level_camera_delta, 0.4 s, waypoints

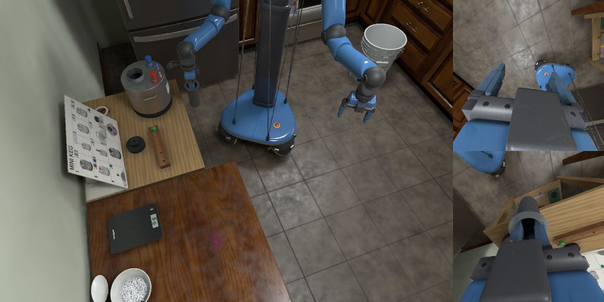R -201 1075 1052, 0 100 0, 13 0 -99, 26. L 505 986 774, 0 100 0, -95 0 30, 94. Base. Camera 1250, -2 85 53, 100 3 0

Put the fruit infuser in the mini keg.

R500500500500500500503 L500500500 B489501499
